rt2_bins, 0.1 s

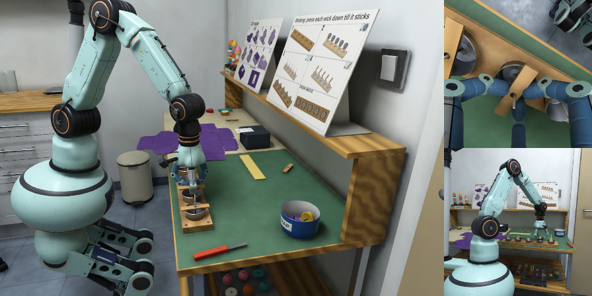R 320 -278 53, -1 0 -100, 1 100 0, 16, tips 0 -20 132, 11 8 131, -12 8 131. Base. Camera 249 -1063 503, 19 91 -38, 98 -21 -1

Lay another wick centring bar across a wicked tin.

0 128 128 126 128 128 128 252 128 128 128 128 128 128 128 128 128 128 128 128
